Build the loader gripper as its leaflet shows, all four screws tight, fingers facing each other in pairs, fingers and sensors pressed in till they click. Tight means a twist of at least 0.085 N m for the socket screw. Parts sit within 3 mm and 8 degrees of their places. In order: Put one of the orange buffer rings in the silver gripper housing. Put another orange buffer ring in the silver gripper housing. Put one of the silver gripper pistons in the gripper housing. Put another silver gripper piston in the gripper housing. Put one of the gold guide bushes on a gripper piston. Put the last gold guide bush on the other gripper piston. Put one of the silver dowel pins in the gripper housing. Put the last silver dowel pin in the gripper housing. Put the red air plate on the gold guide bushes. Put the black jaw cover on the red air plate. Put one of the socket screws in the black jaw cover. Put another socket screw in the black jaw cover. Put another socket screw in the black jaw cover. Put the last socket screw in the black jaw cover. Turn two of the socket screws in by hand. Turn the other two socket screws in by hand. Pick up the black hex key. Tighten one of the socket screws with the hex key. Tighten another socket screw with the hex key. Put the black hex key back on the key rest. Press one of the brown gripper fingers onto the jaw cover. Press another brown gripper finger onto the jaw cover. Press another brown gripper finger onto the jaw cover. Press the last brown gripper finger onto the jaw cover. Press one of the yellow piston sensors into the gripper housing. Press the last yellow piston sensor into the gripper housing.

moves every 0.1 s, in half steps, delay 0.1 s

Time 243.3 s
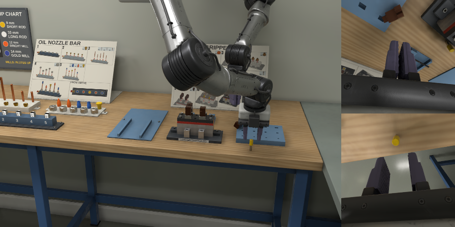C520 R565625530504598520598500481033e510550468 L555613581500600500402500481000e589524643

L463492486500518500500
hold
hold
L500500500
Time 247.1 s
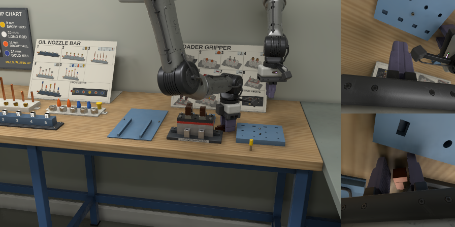C520 R553641582500600500531500405030e505573520 L590606578500600500400500495000e595509642

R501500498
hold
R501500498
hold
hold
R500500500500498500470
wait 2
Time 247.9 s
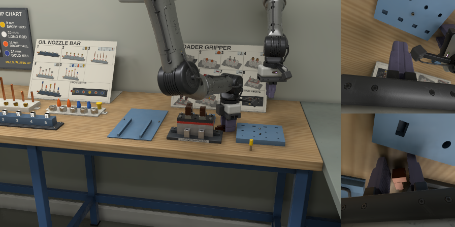C520 R553641582500600500531500405030e505573520 L590606578500600500400500495000e595509642

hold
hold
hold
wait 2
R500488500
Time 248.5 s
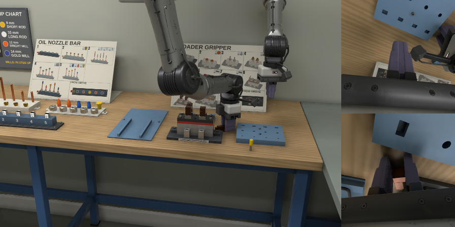C520 R553641582500600500531500405021e505573520 L590606578500600500400500495000e595509642

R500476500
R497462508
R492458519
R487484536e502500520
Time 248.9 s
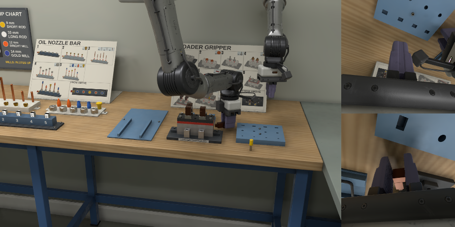C520 R553636582500600500532500405021e504573519 L590606578500600500400500495000e595509642

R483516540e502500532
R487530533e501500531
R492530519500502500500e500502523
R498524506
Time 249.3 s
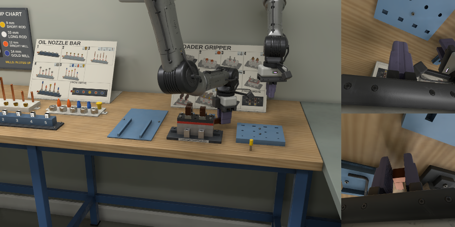C520 R550637590500600500531500405021e504573524 L590606578500600500400500495000e595509642

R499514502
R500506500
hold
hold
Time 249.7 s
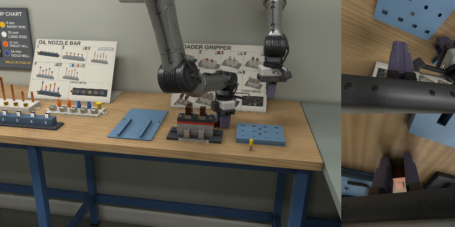C520 R550641591500600500531500405021e504573526 L590606578500600500400500495000e595509642

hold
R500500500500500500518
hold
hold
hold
